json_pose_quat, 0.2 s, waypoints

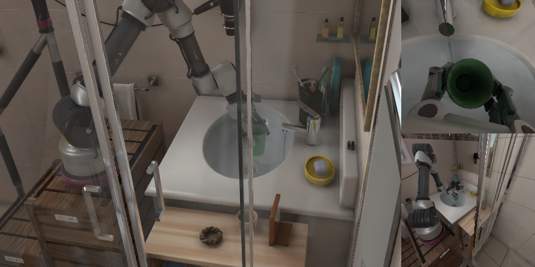R 727 234 20, 48 -23 -85, -41 -91 1, 69. Camera 925 -1038 878, -25 80 -54, 96 25 -7
{"arm": {"position": [0.727, 0.234, 0.020], "rotation": [0.064, 0.940, -0.199, 0.269], "gripper": 0.069}}

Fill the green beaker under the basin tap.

{"arm": {"position": [0.792, 0.261, -0.008], "rotation": [0.028, 0.958, -0.085, 0.274], "gripper": 0.055}}
